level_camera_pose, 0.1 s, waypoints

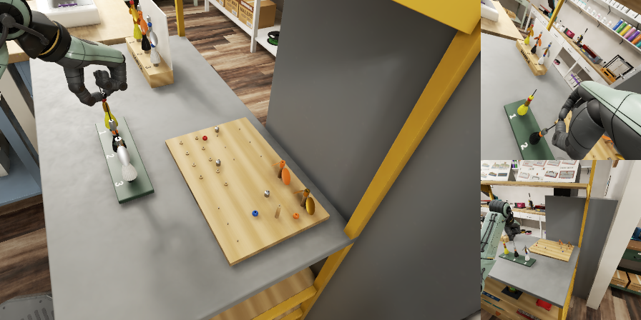R -270 391 550, 1 100 2, 55 -3 84, 0, tips 22 42 128, 25 67 131, 8 53 76, -14 51 68. Base. Camera 570, 4 72 70, 100 -6 0
R433598387501600502555497584000t500500500i500500500m500500500r500500500 B500500500

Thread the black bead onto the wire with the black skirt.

R433599388501600502554498584001t501506498i501494497 B500500499
